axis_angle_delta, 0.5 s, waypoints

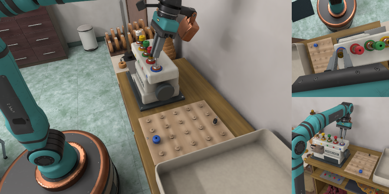R 579 -161 237, -33 8 -94, 24 97 0, 18. Camera 300 -634 530, 32 67 -67, 87 -49 -8

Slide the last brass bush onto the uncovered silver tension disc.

position: 0.0 0.0 -2.6; gripper: 0.0
